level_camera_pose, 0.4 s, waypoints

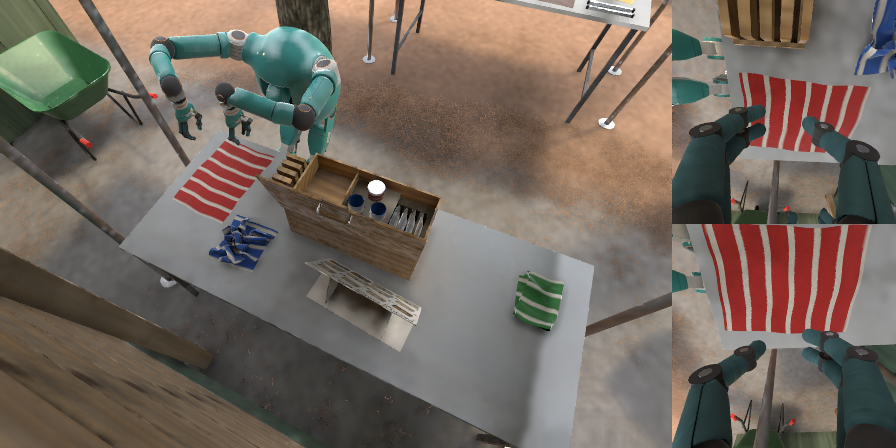R -646 1101 1090, 0 100 0, -42 -1 -91, 40, tips 0 -29 145, 12 28 147, -12 28 147. L -439 1103 1054, -1 100 1, -43 0 -90, 40, tips 0 29 145, 12 -28 147, -12 -28 147. Base. Camera 1382, -3 87 49, 100 3 0
R339775523500600500458499409040t500500500i500500500m500500500 L390776514499600501457500410040t500500500i500500500m500500500 B500500500

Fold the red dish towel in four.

R339775523500600500458499409041 B500488500
